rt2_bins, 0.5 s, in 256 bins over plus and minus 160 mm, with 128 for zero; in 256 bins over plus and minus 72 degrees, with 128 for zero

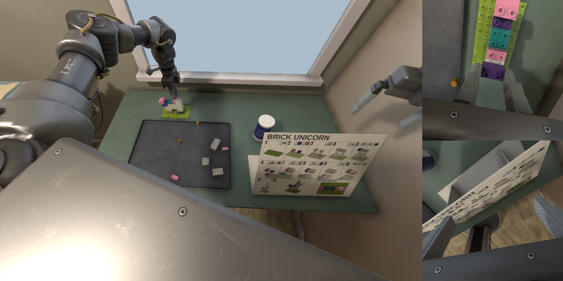R 543 -286 387, 0 0 -100, 0 -100 0, 110. L 618 449 152, 0 -1 -100, 95 30 0, 30. Head 23 58. Camera 113 27 704, 48 20 -85, 39 -92 0

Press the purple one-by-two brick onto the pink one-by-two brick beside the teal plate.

0 128 128 128 128 128 128 0 128 132 118 128 128 129 198 128 128
